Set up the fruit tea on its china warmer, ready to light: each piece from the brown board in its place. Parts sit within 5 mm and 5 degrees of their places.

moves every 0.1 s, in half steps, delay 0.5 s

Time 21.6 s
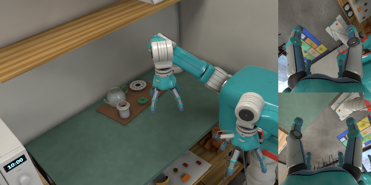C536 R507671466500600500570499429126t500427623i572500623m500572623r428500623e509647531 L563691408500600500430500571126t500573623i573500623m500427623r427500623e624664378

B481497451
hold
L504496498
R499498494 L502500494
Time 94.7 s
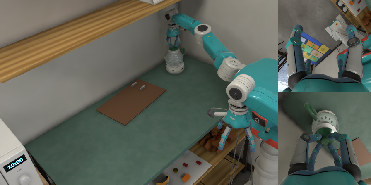C536 R532729690500600500436500423028t500480623i521500623m500521623r479500623e571686630 L564691433500600500443500582126t500573623i573500623m500427623r427500623e619664393

R450486424e513498503
R457492432
R464496443
R473496460
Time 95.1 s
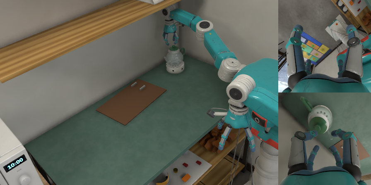C536 R526718682500600500436500423052t500467623i533500623m500533623r468500623e572680629 L564691433500600500443500582126t500573623i573500623m500427623r427500623e619664393

R483498473499500502500
R493498487
hold
R502498501
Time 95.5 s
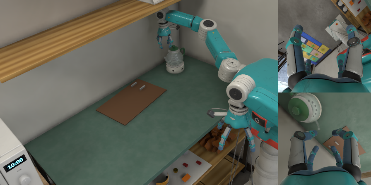C536 R516716666500600501436501423054t500466623i534500623m500534623r466500623e576679629 L564691433500600500443500582126t500573623i573500623m500427623r427500623e619664393

hold
hold
hold
hold
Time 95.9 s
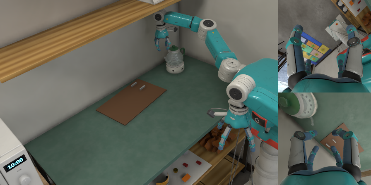C536 R513716661500600500436500423055t500466623i534500623m500534623r466500623e576679629 L564691433500600500443500582126t500573623i573500623m500427623r427500623e619664393

hold
hold
hold
hold
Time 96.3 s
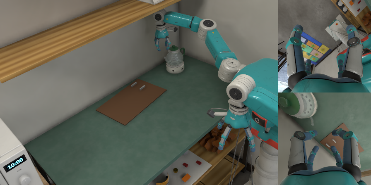C536 R513716661500600500436500423055t500466623i534500623m500534623r466500623e576679629 L564691433500600500443500582126t500573623i573500623m500427623r427500623e619664393

hold
hold
hold
hold
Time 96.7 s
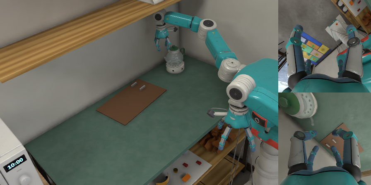C536 R513716661500600500436500423055t500466623i534500623m500534623r466500623e576679629 L564691433500600500443500582126t500573623i573500623m500427623r427500623e619664393

done
